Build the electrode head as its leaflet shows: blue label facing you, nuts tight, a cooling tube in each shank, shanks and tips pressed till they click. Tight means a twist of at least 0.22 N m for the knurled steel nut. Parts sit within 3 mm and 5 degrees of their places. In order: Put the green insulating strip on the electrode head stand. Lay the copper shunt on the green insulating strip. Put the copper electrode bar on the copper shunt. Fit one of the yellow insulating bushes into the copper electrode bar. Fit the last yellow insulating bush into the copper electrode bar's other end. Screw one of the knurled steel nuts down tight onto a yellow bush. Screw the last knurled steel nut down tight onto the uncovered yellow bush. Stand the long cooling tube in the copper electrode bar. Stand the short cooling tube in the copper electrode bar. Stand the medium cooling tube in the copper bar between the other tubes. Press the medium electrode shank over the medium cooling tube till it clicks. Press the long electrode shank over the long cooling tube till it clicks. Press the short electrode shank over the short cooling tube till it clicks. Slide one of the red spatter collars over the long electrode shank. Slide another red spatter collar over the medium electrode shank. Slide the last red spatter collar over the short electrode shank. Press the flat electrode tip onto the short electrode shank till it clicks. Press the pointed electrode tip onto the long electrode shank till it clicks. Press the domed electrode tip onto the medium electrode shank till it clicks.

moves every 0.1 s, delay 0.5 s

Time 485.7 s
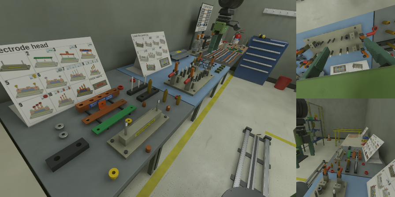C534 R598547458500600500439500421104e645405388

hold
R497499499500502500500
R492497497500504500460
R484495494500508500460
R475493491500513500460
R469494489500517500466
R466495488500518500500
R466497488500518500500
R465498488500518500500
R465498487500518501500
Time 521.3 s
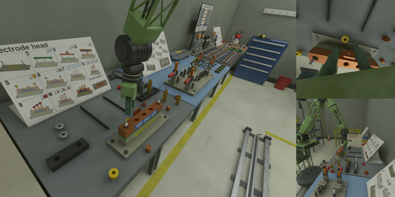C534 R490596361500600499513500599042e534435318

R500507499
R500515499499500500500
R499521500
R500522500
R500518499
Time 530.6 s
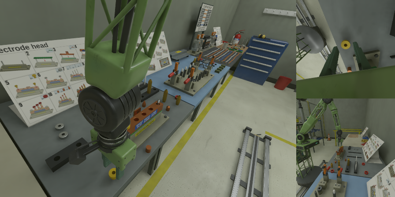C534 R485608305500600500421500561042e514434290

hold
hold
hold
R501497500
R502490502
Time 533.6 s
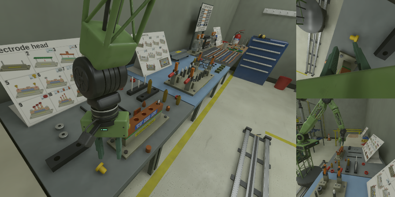C534 R481599311512598483401510492040e517434295

R494500500495482498500
R495500500495482498500
R494499500495482499500
R495499500495482499500
R495500500495482499500
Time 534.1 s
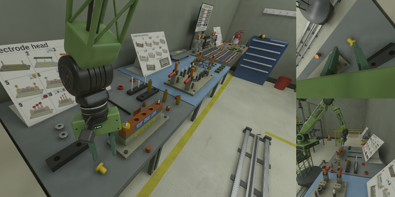C534 R478599310519596479409509459040e514437295

R495501500495482499500
R496501500495483499500
R497501500495484498500
R497503501496487499500
R496505501498490499500
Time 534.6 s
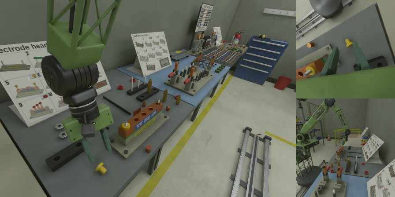C534 R475598310529593478428506431040e509441295

R497508500499494500500
R497510499
R499507500
hold
hold
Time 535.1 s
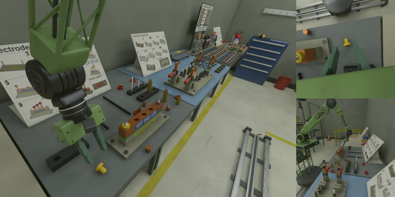C534 R473599311537591480451500413040e505445294

hold
R500504500500503500497
R501509500500504499500
R501518500500503499500
R500525500
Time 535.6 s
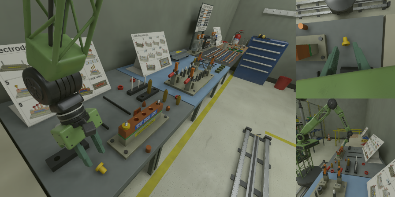C534 R472602311537591481454500411040e503447295

R500522500
R500514500
R501507500
R500503500
R500501500
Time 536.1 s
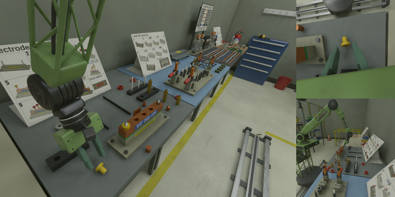C534 R473609310537590479450500413037e500452297

R500500500500500501463
hold
R500500500500500500500
hold
R500499500
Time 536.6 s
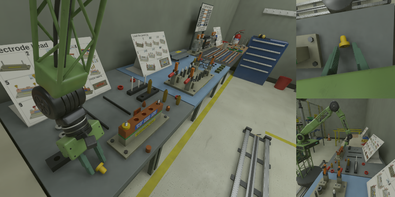C534 R473614310537590479450500413037e498455298

R501491501
R502482504501500501500
R507472512503503505500
R513466520506505509500
R517461527508506512500
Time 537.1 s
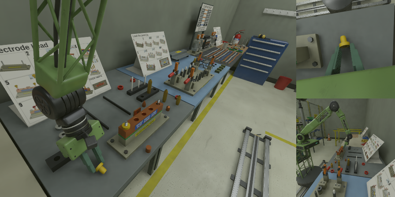C534 R473614310537591479450500413025e498454298

R518459529509506514500
R519460531509507514500
R520462532509507514500
R520470533510507513500
R520478533511507513500
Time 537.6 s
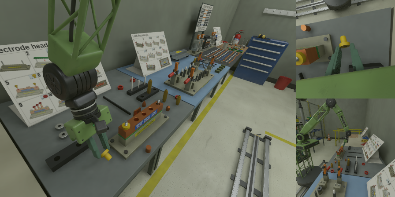C534 R478598318525596485445501417025e513439298

R520485534512508513500
R520489534512508512500
R516493526510505509500
R510496517507503506500
R508499513506503504500
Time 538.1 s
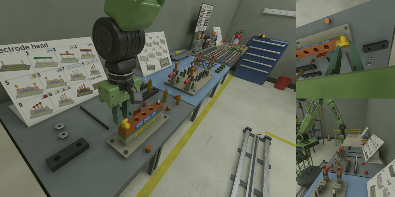C534 R488582334501600499436500424025e534422297

R508499512505503503500
R508499512505502503500
R507498512505502504500
R505499510504502503500
R504499506502501502500
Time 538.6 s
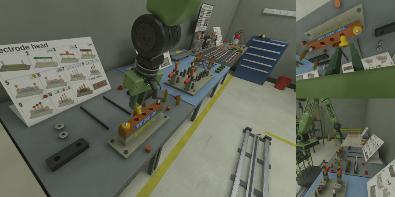C534 R497577348485597518427502431025e549415298

R502499503501501501500
hold
hold
hold
hold
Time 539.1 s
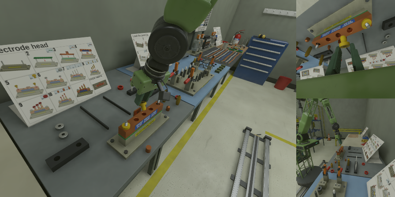C534 R500577353480595526425502434025e551415299

R502500504500501504500
R505499509499501507500
R509499514500501509500
R510499516501500511500
R512498519503500512500
R513498521505499511500
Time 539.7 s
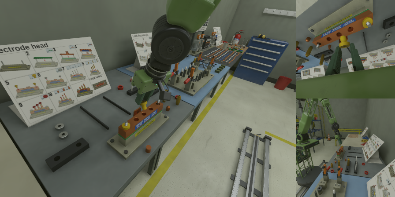C534 R500577353480594526425502434025e552414300

R513499521507499510500
R513499522509499509500
R514500522511500507500
R513501521511500505500
R512503519511500503500
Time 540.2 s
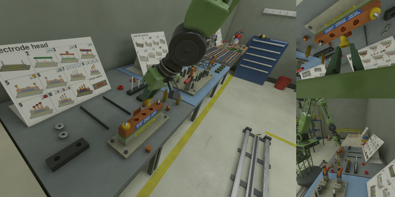C534 R506576361463588529425489435025e560415308

R512503517511501502500
R509504514509501501500
R507504510507501500500
R504502506
hold
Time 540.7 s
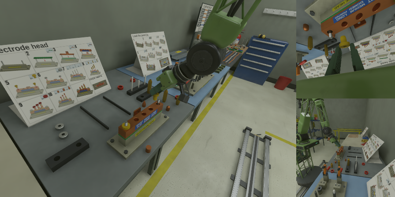C534 R513576373452577542427492432025e564418317

hold
hold
R501501499501500501500
R501503499502500501500
R500505500501500501500
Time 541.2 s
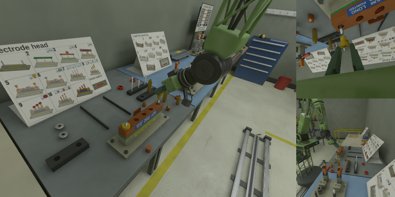C534 R517578378452570552426500432025e563421321

R500508500
R501511500
R500515500
R500516500
R500515500
R500513500
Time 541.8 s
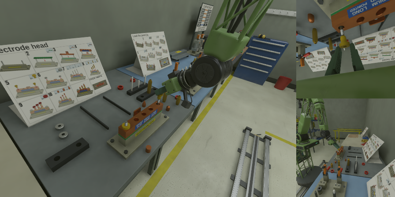C534 R517579378451569553426500432025e562422323

R500512500
R500510500
R500506500
R500503500
hold
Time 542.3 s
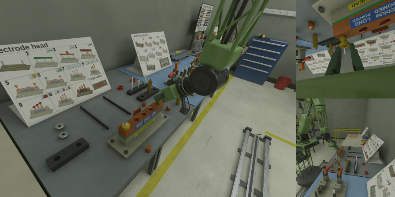C534 R517587378451569553426500432025e557429330

R500501500
hold
R500501500500500500512
hold
hold
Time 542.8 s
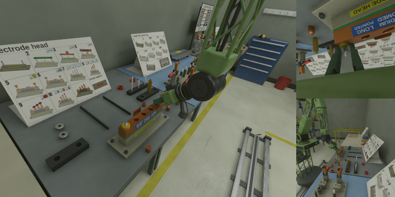C534 R517590378451569553426500432025e556432332

hold
R500498500
R500492500
R499485500
R495479498
R489479495499499498506
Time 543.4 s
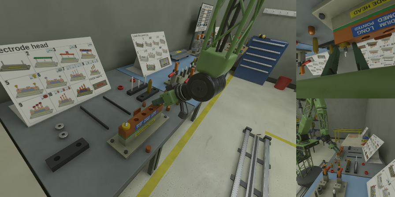C534 R517591378451569553426500432037e556432332

R480487490498496495500
R471497485496493492500
R461507482495491489500
R456510478495490488500
R453511477495490487500
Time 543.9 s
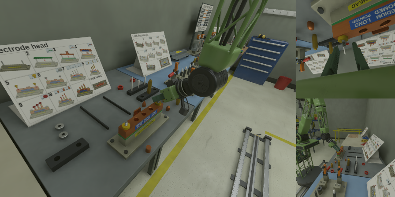C534 R516585378451569553426500432037e558427327

R453511477495490487500
R453512477494489488500
R454512477494489488500
R454511477494490488500
R454510476494490487500
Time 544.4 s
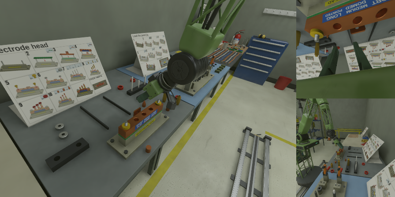C534 R497585369457581540438506422043e547424314

R454512477494490487500
R454511477494490488500
R454510477494490489500
R454510477493490489500
R456510478493490490500
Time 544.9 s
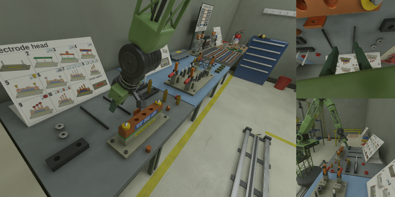C534 R471591357471593524456509411043e529431307

R459510480493490491500
R467510483494492492500
R477513488496494494500
R487514494498497497500
R495512498
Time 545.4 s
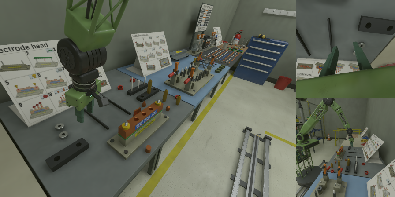C534 R449596346488599510473506404043e514441302

R499508499
R499502500
hold
hold
R500505500
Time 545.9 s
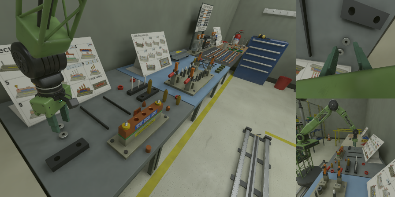C534 R433602339500600500486500401043e501453301

R499512500
R499519500
R500522500
R500519500
R500513500
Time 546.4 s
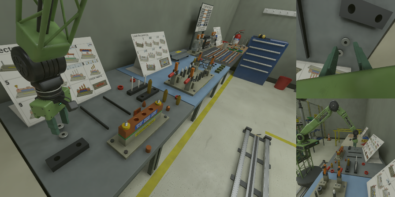C534 R433604339500600500486500401043e499455301

R500507500
R500504500
hold
R500500500500500500460
R500500500500500500460
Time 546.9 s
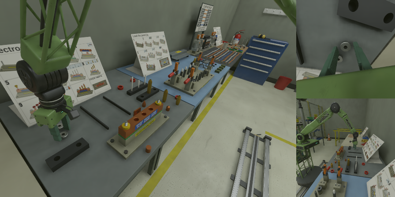C534 R432613339500600500486500401043e496461303

R500500500500500500460
hold
R500499500
R502493500
R506486500500498500500
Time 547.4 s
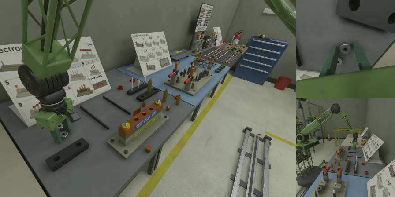C534 R432615339500600500486500401040e495461304

R514482500500492500500
R522482499500486500500
R528482499500482500500
R531482499500481500500
R532483500500480499500
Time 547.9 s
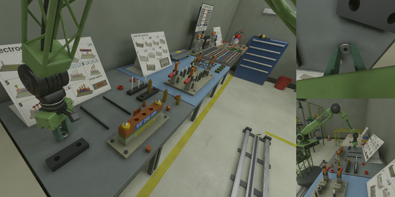C534 R433614339500600500486500401029e496460303

R532482499500480499500
R532483499500481499500
R532482499500481500500
R532483499500481500500
R532482499500481499500
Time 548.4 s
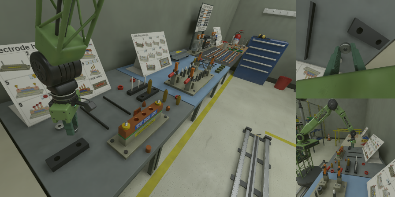C534 R445605338500600500512500401029e505449302

R532482499500480499500
R532483500499480500500
R532483499499481500500
R531483499500481499500
R531483499500481499500
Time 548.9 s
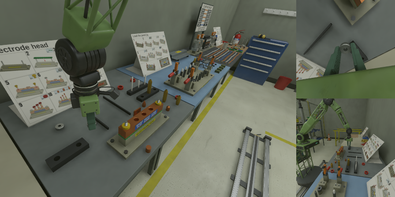C534 R464594337500600501550501413029e520435300

R528484500500482500500
R522491500500486500500
R514498499500491500500
R507506499500495499500
R504509500
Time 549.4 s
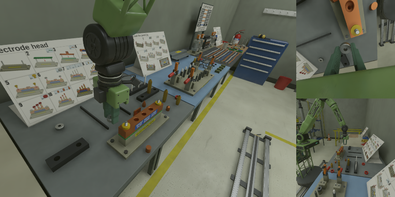C534 R481585336500600500578500437029e533424298

R502507500
hold
hold
hold
R500503500
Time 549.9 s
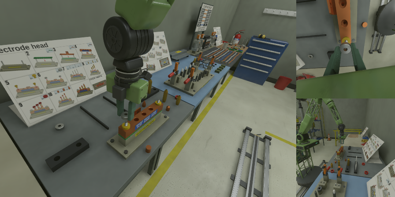C534 R489583336500600500588500453029e538421298

R499505499
R499506500
R500505500
R501505500
R500505500
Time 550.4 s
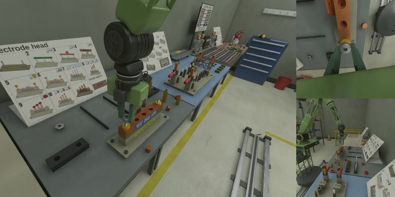C534 R490584336500600500588500453029e537422299

R500505500
R500505500
hold
hold
hold
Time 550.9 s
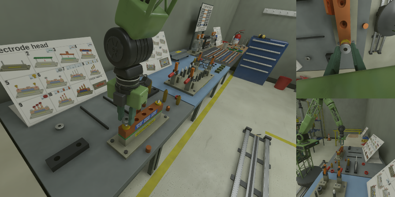C534 R490587336500600500588500453029e535424300

hold
R499500501500503500500
R499500501500517500500
R499500501500532501500
R499501501500539501500
R500501501500541500500
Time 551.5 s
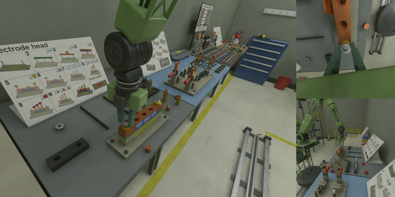C534 R490589336500600500588500453029e534425301

R500501501500541500500
R500501500500541500500
R500501500500541500500
R500501500500540500500
R500501500500540500500
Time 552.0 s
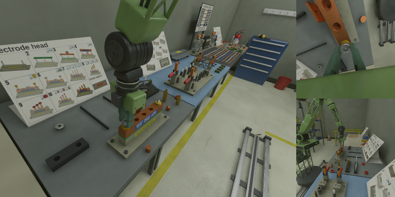C534 R490589336500600500564500423029e534425301

R500501500500541500500
R500501500500541500500
R500501500500540500500
R500501500500540500500
R500501499500541500500
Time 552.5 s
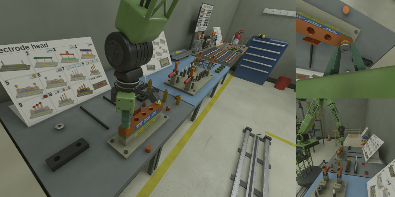C534 R489589336500600500494500400029e534425301

R500501499500541500500
R500501499500540500500
R500501499500540500500
R499501499500540500500
R499501499500540500500
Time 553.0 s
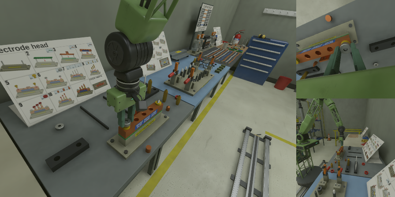C534 R490589336500600500422500437029e534425301

R499501499500540500500
R499501499500541500500
R499501499500541501500
R499501499500540501500
R498501499499540500500
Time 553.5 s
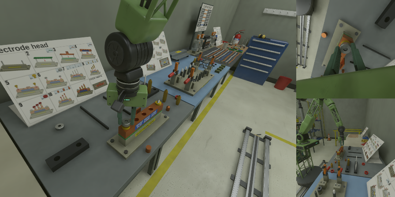C534 R490589336500600501400500508029e534425301

R498501499499540500500
R498500499500540501500
R498500499500540501500
R498500500500540501500
R498500500500541501500
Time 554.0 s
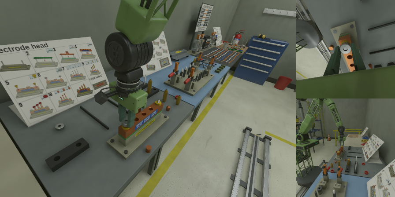C534 R490589336500600501428500569029e534425301

R498500500500535501500
R498500500500519500500
hold
hold
R500500500500500500500
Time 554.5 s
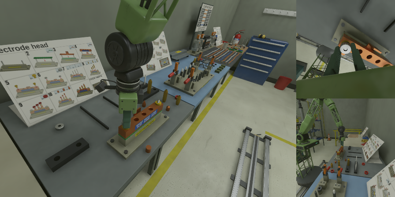C534 R490589336500600500502500600029e534425301

hold
hold
hold
R500500500500500500510
R500500500500500500509
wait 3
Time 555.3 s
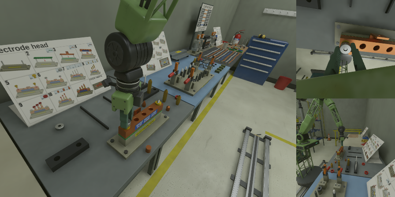C534 R490589336501600500527500596029e534425301

R499500500500489501500
R499500500500474501500
R499500500500465500500
R499501500500462500500
R499501500500461500500
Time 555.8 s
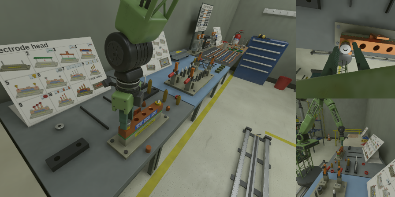C534 R490589336501600500527500596038e534425301

R500500500500460500500
R500500500500460500500
R500500500500460500500
R500500500500460500500
R500500500500459500500
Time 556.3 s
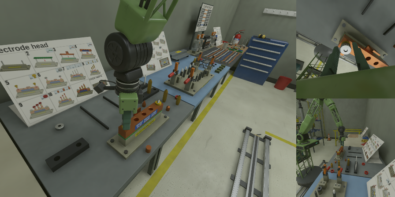C534 R490590336500600500467500594038e534425302

R500500500500459500500
R500500500500460500500
R500500500500460500500
R500500500500460500500
R500500500500460500500
